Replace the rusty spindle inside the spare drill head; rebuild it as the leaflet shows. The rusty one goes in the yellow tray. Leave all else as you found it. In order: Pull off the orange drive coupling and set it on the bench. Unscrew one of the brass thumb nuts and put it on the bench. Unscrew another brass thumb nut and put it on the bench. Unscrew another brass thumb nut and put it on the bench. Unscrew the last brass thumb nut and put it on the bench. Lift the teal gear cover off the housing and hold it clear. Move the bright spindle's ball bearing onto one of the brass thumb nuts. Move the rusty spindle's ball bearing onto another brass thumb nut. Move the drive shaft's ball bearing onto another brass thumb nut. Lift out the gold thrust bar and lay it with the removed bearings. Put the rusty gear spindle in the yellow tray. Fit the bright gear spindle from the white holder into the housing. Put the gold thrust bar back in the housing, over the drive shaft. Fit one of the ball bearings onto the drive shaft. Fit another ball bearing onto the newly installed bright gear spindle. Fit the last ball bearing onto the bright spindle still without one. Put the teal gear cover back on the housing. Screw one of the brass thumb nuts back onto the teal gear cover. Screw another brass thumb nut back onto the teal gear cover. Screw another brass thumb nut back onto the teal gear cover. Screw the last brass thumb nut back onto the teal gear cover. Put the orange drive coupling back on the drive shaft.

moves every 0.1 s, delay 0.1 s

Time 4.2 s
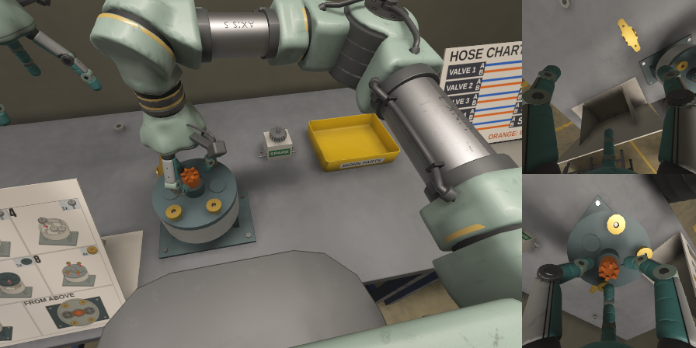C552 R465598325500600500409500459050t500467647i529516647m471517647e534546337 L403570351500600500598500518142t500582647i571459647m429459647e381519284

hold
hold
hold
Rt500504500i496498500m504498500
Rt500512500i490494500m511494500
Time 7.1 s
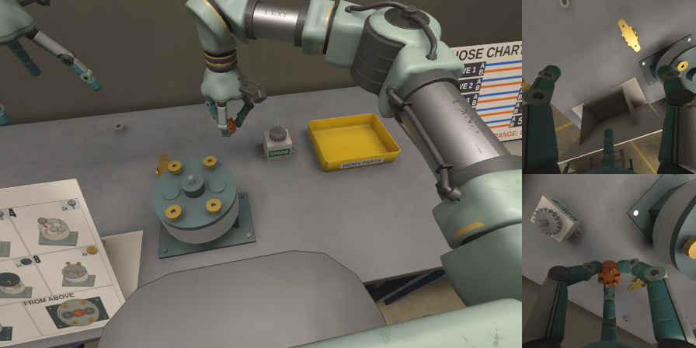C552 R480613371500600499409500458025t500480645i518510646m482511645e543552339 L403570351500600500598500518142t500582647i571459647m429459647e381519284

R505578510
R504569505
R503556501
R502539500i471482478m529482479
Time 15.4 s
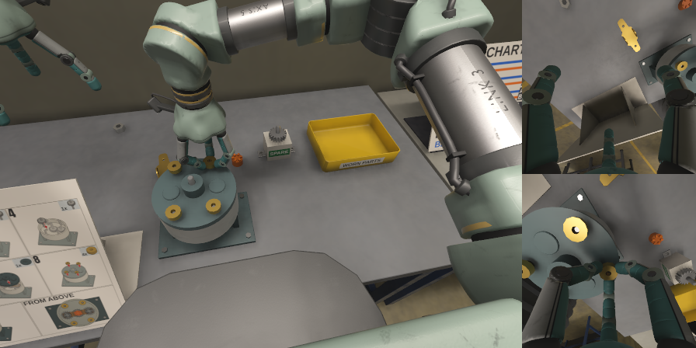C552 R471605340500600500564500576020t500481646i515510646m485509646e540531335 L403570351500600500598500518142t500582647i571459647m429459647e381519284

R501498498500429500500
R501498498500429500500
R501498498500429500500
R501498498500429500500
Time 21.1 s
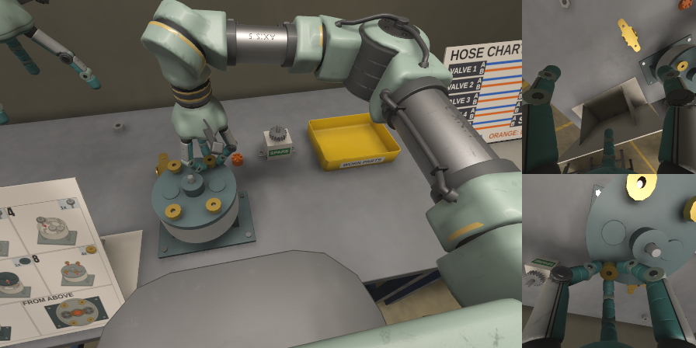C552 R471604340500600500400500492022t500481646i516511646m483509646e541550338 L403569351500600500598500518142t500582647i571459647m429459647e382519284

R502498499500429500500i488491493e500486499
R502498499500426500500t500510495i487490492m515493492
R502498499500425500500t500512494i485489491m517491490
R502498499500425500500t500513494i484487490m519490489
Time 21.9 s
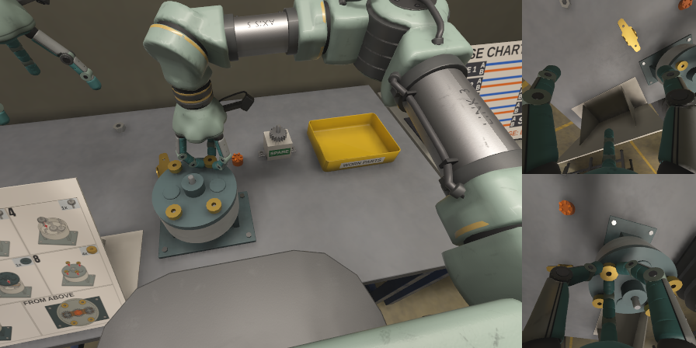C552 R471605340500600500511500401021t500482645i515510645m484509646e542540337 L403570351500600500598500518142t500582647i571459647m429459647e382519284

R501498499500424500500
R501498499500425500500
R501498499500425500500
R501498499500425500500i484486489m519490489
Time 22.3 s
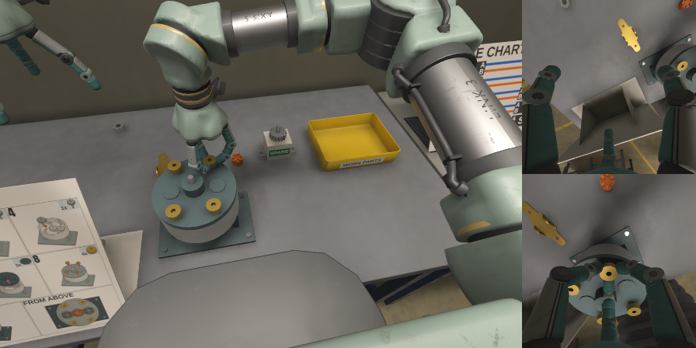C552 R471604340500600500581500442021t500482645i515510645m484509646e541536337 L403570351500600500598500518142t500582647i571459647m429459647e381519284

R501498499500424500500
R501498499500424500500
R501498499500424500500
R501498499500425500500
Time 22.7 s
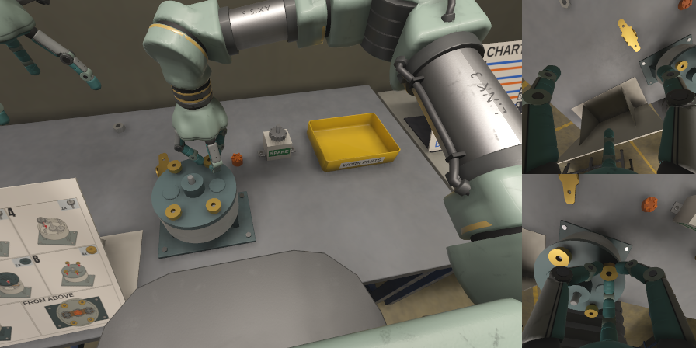C552 R471604340500600500598500521021t500482645i516510645m484509646e540532336 L403570351500600500598500518142t500582647i571459647m429459647e381519284

R501498499500425500500
R501498499500425500500
R501498499500424500500
R501498499500424500500
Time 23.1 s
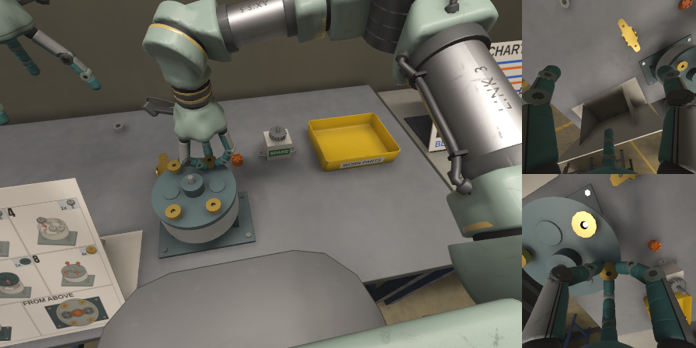C552 R471604340501600500551500586021t500482645i516510645m484509646e540529335 L403570351500600500598500518142t500582647i571459647m429459647e381519284

R501498499500424500500
R501498499500428500500
R501498498500448500500
R501499498500470500500
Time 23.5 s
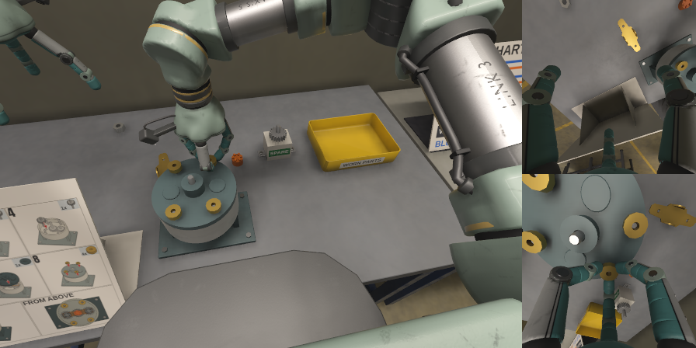C552 R471604340500600500472500596021t500482645i515510645m484509646e539528334 L403570351500600500598500518142t500582647i571459647m429459647e381519284

Rt500512494i487487491m516491491
Rt500513494i485486490m518490490
Rt500514493i484485489m519489489
hold
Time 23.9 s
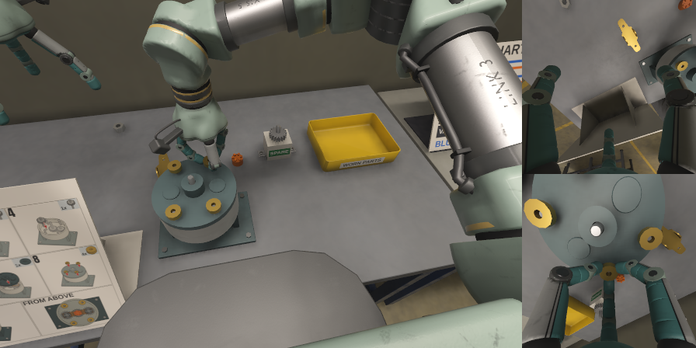C552 R471604340500600500456500590021t500481645i516510645m484509646e539527334 L403570351500600500598500518142t500582647i571459647m429459647e381519284

R501498498500502500500t500507497i492492495m510494495
R501498498500505500500t500500501i499500500m500500501
R501499498500512500500t500499500i501501500m499501500
R501499498500523500500t500498500i502501500m498501500
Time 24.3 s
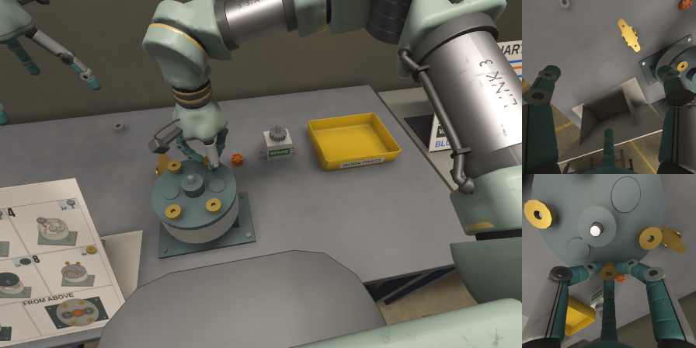C552 R471604340500600500459500591024t500480646i517511646m483510647e539527334 L403570351500600500598500518142t500582647i571459647m429459647e381519284

R501499499500537500500t500497499i502501499m498501499e501508503
R501499499500552501500
R502499500500562501500t500499500
R502499499500568501500i501501501m498501500
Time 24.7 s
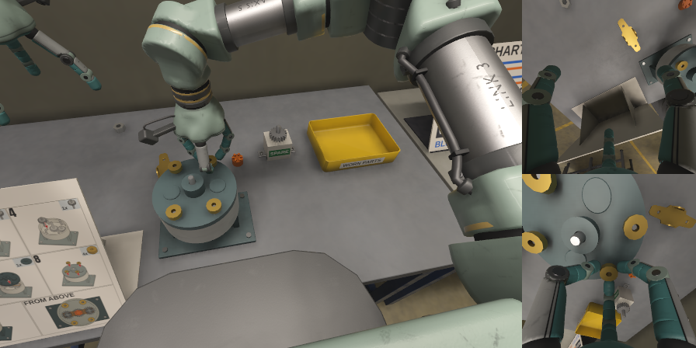C552 R471605340500600500507500600029t500477645i519511645m481511646e540530335 L403570351500600500598500518142t500582647i571459647m429459647e381519284

R502499499500570500500t500499501i502501501
R501499499500571500500t500498501i502501501
R501499499500571500500i502500501m499501501
R501499499500571500500i502500501
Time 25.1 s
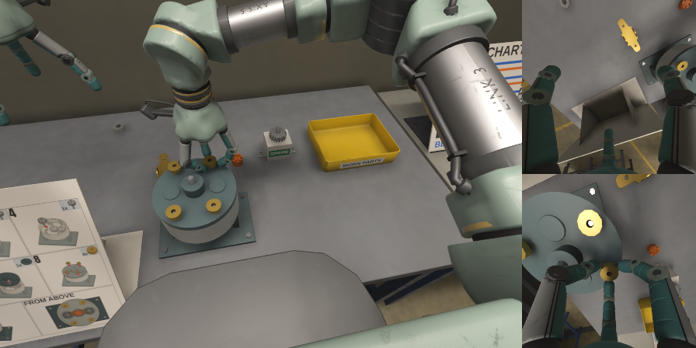C552 R471605340500600500575500566032t500476646i521512646m479512646e540532335 L403570351500600500598500518142t500582647i571459647m429459647e381519284

R501499499500571500500t500499500m499500500
R502499499501571500500
R502499499501571500500
R501498499501571500500e501513503
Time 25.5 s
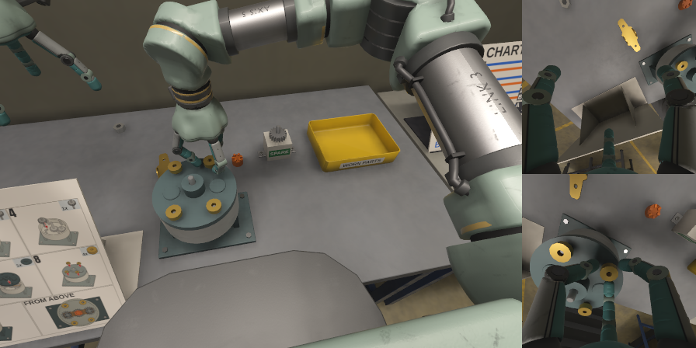C552 R471605340500600500600500494034t500475646i522512647m478512646e541534336 L403570351500600500598500518142t500582647i571459647m429459647e381519284

R501498499500572500500
R501499499500572501500
R501499499500571501500
R501499499500571500500
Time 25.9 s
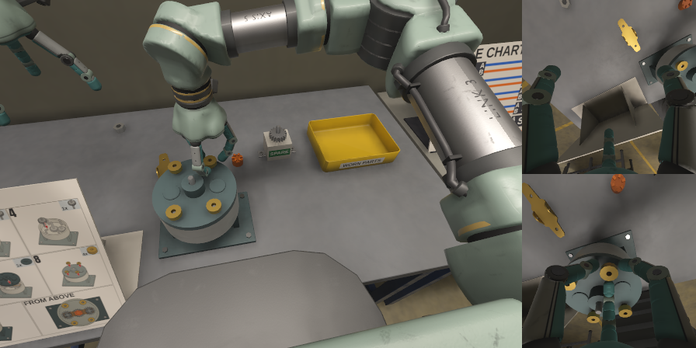C552 R471605340500600500566500425034t500475646i522512647m479513646e541538337 L403570351500600500598500518142t500582647i571459647m429459647e381519284

R501499499500571500500
R501499499500571500500
R501499499500571500500
R501499499500571500500
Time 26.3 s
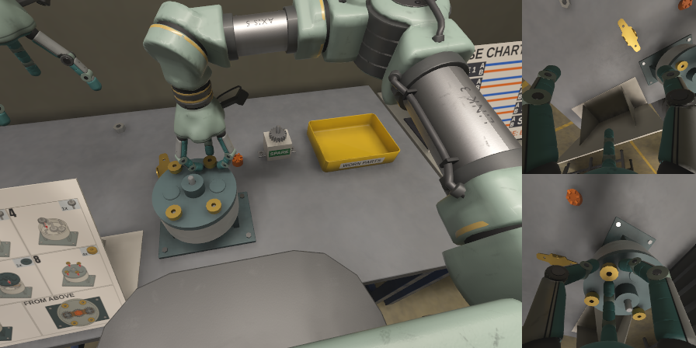C552 R471605340500600500493500400034t500475646i522512647m478512646e542542338 L403570351500600500598500518142t500582647i571459647m429459647e381519284

R502499499500571500500
R502499499500571500500
R501499499500571500500
R501499499500571500500e498521502
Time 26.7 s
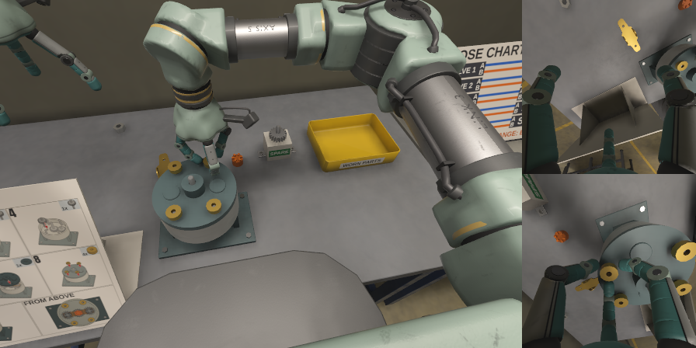C552 R471605340500600500425500434034t500475646i522512647m478512646e542546338 L403570351500600500598500518142t500582647i571459647m429459647e381519284

R501499499500571500500
R501499499500571500500
R501499499500560500500
R501499499501539500500i500501500 L501499499
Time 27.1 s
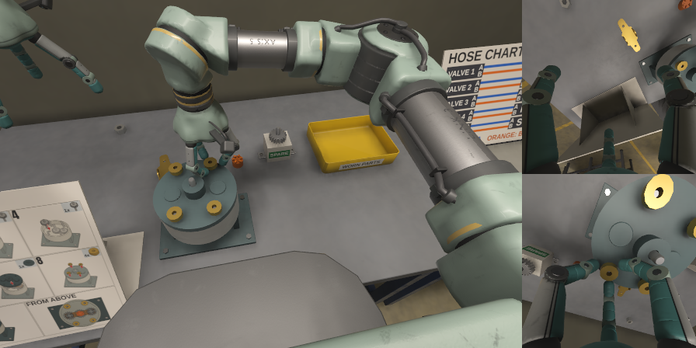C552 R471606340500600500400500505034t500475646i522512647m478512646e541554339 L403572351500600500598500518142t500582647i571459647m429459647e381520284

hold
hold
R501499498500501500500
hold
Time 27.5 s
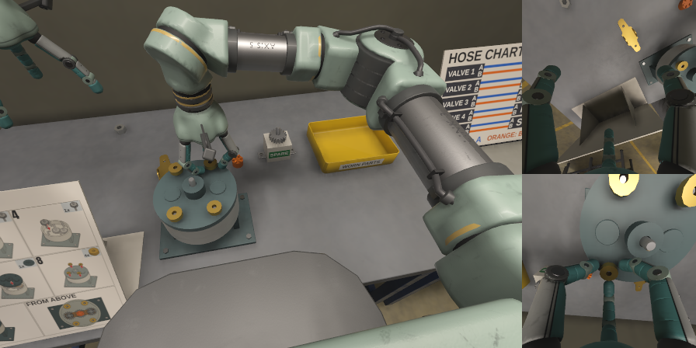C552 R471606340500600500402500521034t500475646i522513647m478512646e541555339 L403572351500600500598500518142t500582647i571459647m429459647e381520284

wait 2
R502499499500499500500t500504500i495497500m503498500
R502499499500497500500
R502499499500492500500t500504500i495497500m504498500
R501498500500486500500t500504500m504498500
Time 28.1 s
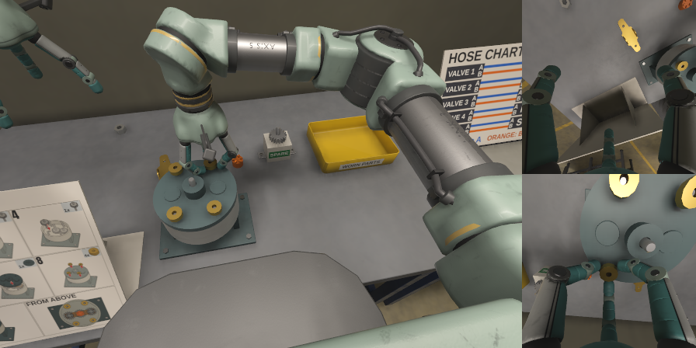C552 R471606340500600500402500519027t500478646i518511647m481511646e541555339 L403572351500600500598500518142t500582647i571459647m429459647e381520284

R501498500500473500500t500504500i499499499m504498500
R501498499500460500500t500503499i493496497m505498498
R501499499500445500500t500508496i487492493m510495495
R501499499500435500500t500511494i484490491m514493492
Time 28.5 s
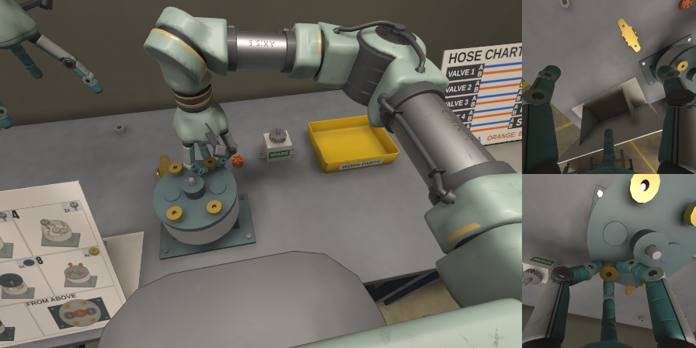C552 R471606340501600500401501488023t500480647i517510647m483509646e541552339 L403572351500600500598500518142t500582647i571459647m429459647e381520284

R501498500500429500500
R501498500500426500500i486492492
R501498500500425500500t500512494i484491491m515492491
R501498499500425501500t500513493i482490489m517491490
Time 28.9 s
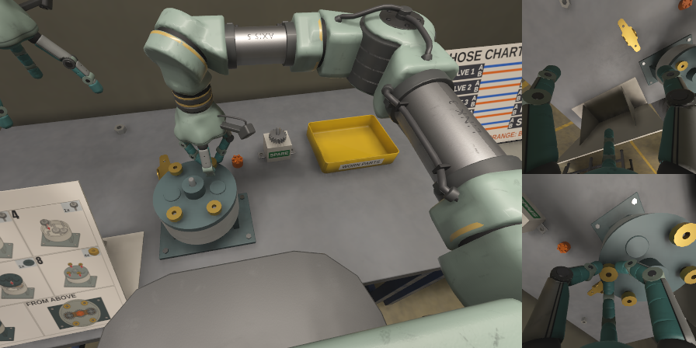C552 R471606340501600500437501422021t500481646i516509646m483509646e541546338 L403572351500600500598500518142t500582647i571459647m429459647e381520284

R501498499500425501500t500515493i480488488m519490489
R501498499500425500500
R501498499500424500500
R500498499500424500500
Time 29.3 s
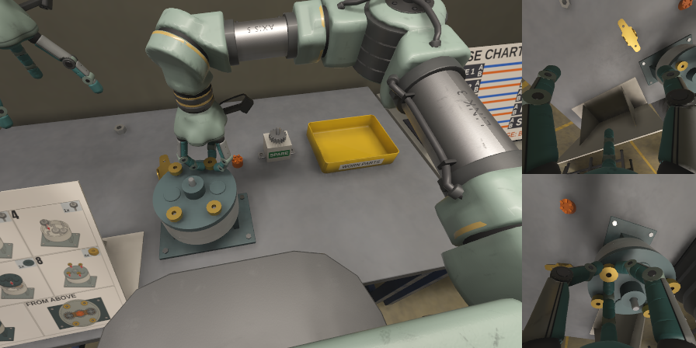C552 R471606340500600500515500401021t500482645i516509646m483509645e541541337 L403572351500600500598500518142t500582647i571459647m429459647e381520284

R500498499500424500500
R501498498500425500500
R501498498500425500500
R501498498500425500500e498493498
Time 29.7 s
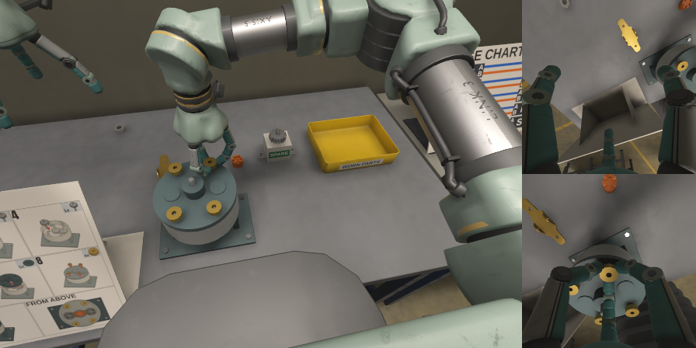C552 R471606340500600500583500445021t500482646i516509646m484509645e541536336 L403572351500600500598500518142t500582647i571459647m429459647e381520284

R501498498500424500500
R501498498500424500500
R501498498500424500500
R501498498500425500500
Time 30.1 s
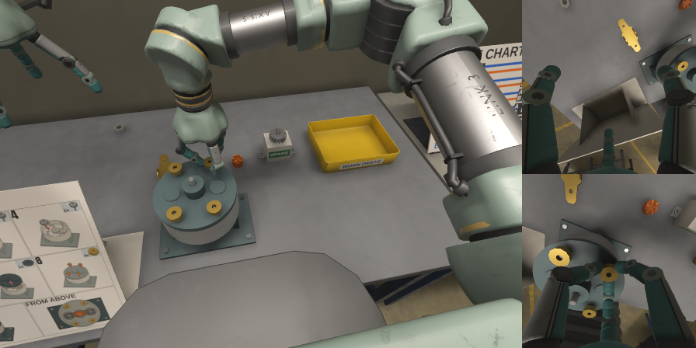C552 R471606340500600500597500525021t500482646i516509646m484509645e540533336 L403571351500600500598500518142t500582647i571459647m429459647e381520284

R502498498500425500500i480490489m519489489
R502498499500425500500
R502498499500424500500
R502498499500424500500
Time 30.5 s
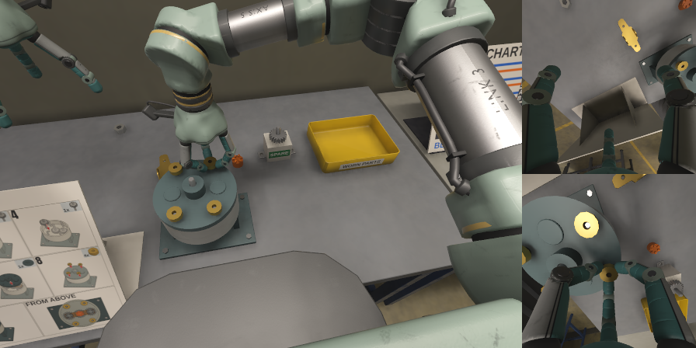C552 R471606340500600500547500588021t500482646i515509646m483509645e540531335 L403571351500600500598500518142t500582647i571459647m429459647e381520284

R502498499500424500500
R502498499500429500500
R502498499500448500500
hold
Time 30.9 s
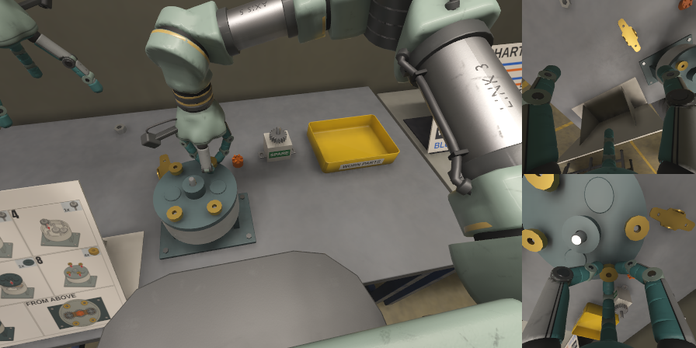C552 R471606340500600500468500595021t500482646i515509646m483509646e540529334 L403571351500600500598500518142t500582647i571459647m429459647e381520284

R502499500500488500500
hold
hold
hold
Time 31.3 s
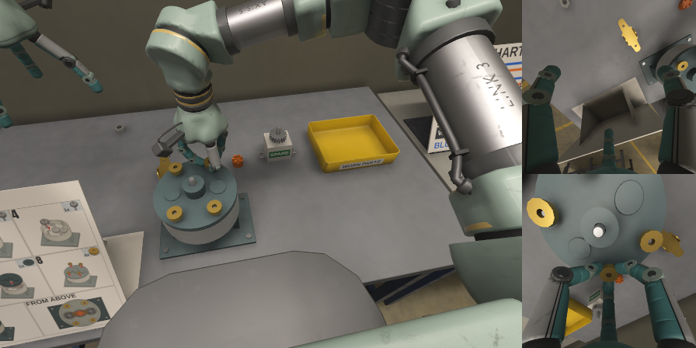C552 R471606340500600500452500588021t500482646i515509646m483509646e540529334 L403571351500600500598500518142t500582647i571459647m429459647e381520284

hold
R502499499500503500500t500507497i490494495m511495495
R502498499501507500500t500501500i499500500m501500500
R502499499501518500500t500499500i501501500m499501500
R502499499500529500500t500497500i502501500m498501500
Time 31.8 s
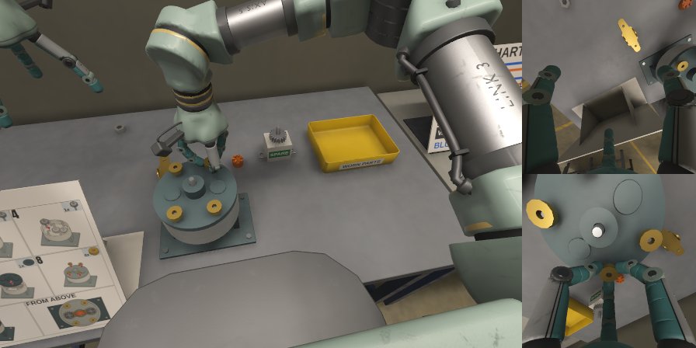C552 R471606340500600500458500591024t500481646i517510647m482510646e540528334 L403571351500600500598500518142t500582647i571459647m429459647e381520284

R501499500500545500500t500496499i502502499m497501499
R501499499500558500500m497501500
R501499499500566500500t500499500m499500500
R501499498500570500500t500499501i502501501m499501501e501510503
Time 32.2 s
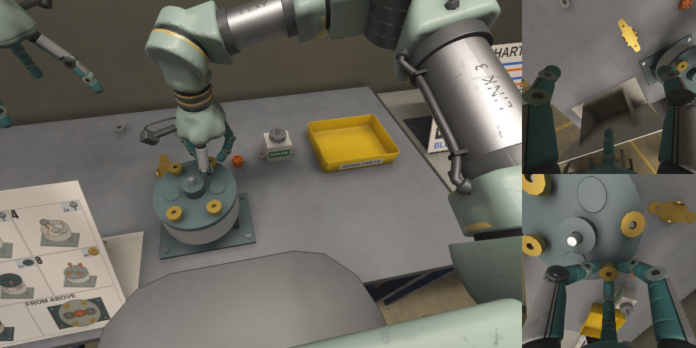C552 R471606340500600500513500599030t500477645i519512646m480511646e539530335 L403571351500600500598500518142t500582647i571459647m429459647e381520284

R501499499500571500500t500499501i502501501m499501501
R501498499500571500500t500498501i502501501
R501498499500571500500m499501500
R502499499501572500500i501500500
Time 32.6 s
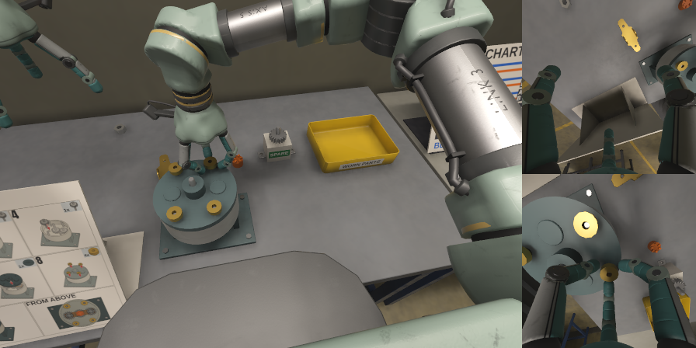C552 R471606340500600500579500561033t500475647i521513647m479512647e540532336 L403571351500600500598500518142t500582647i571459647m429459647e381520284

R502499499501572500500
R501499499501572500500
R501499499500571501500
R501499499500571501500e501516504
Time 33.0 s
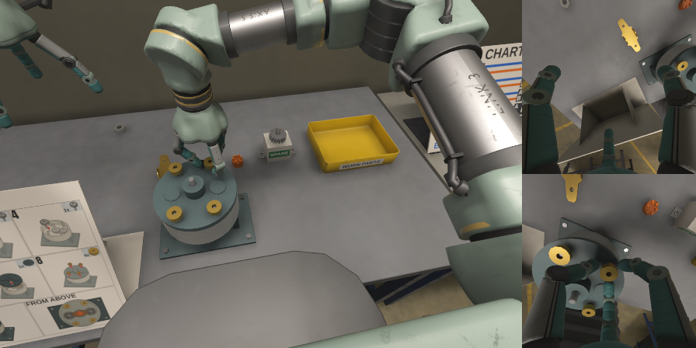C552 R471606340500600500599500486034t500475647i521513647m478513646e540535336 L403571351500600500598500518142t500582647i571459647m429459647e381520284

R501499499500571501500
R501499499500572500500
R501499499500572500500
R501498499500572500500
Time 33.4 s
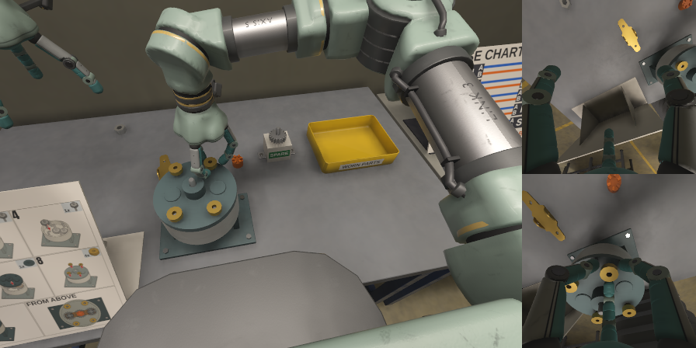C552 R471606340500600500560500420034t500475647i521513647m479513646e541539337 L403572351500600500598500518142t500582647i571459647m429459647e381520284

R501499499500572500500
R501499499500572500500
R502499499500571500500
R502499499500571500500
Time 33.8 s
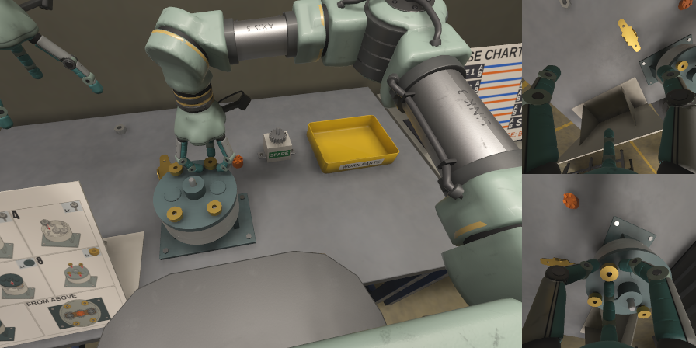C552 R471606340500600500485500401034t500475647i521513647m478513646e542543338 L403572351500600500598500518142t500582647i571459647m429459647e381520284

R502498499500571500500
R501499499500572500500
R501499499500572500500
R501499499500572500500
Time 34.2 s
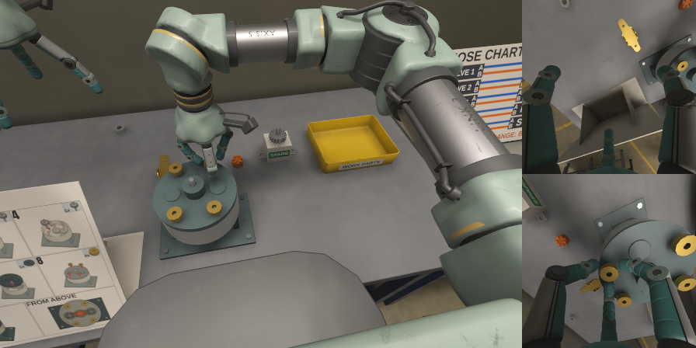C552 R471606340500600500419500441034t500475647i521513647m478513646e542548338 L403572351500600500598500518142t500582647i571459647m429459647e381520284

R501499499500571500500
R501499499500568500500
R501500498500549500500
R501501498500528500500
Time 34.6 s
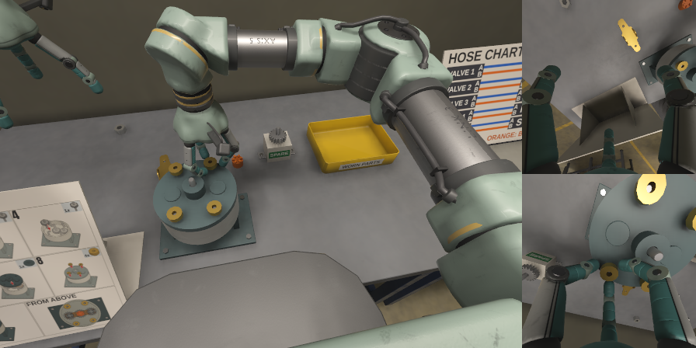C552 R471606340500600500401500511034t500475647i521512647m478513646e541553339 L403572351500600500598500518142t500582647i571459647m429459647e381520284

hold
hold
hold
hold
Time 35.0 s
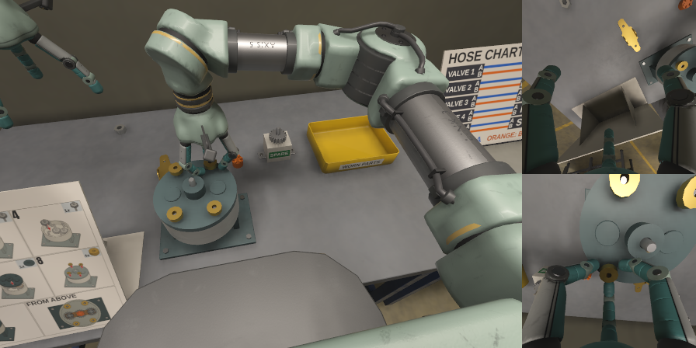C552 R471607340500600500402500520034t500475647i521512647m478513646e541554339 L403572351500600500598500518142t500582647i571459647m429459647e381520284

R501499499500499500500t500504500i496498500m503498500
R501499499500497500500t500505500
R501499499500493500500t500505500i496497500m504498500
R502499499500486500500t500504500i496498500m504498500e499501500
R502499500501473500500t500500499m504498500
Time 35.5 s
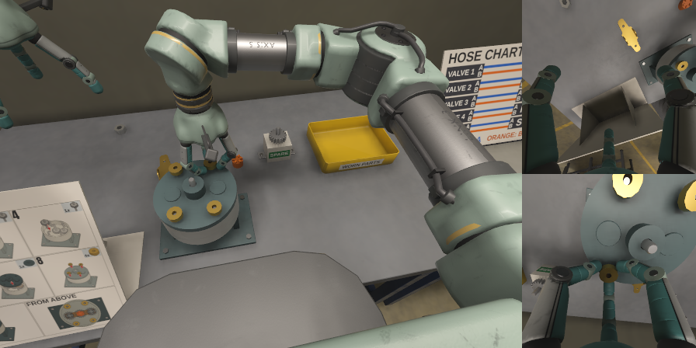C552 R471607340500600500401500514025t500479647i517510647m482511647e541553339 L403572351500600500598500518142t500582647i571459647m429459647e381520284

R501499500500460500500t500507497i493496496m507496497
R501499499500445500500t500513494i485490491m515492492
R501499499500435500500t500518491i480486486m521490487
R501498499500429500500t500516492m520491488
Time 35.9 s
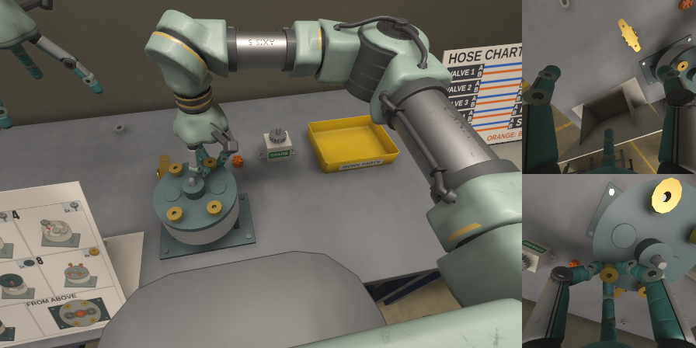C552 R471607340500600500407500462021t500482646i515510646m483508645e541550338 L403572351500600500598500518142t500582647i571459647m429459647e381520284

R501498499500426500500
R501498498500425500500i481486488
R501498499500425500500m520493490
R502498499500425500500
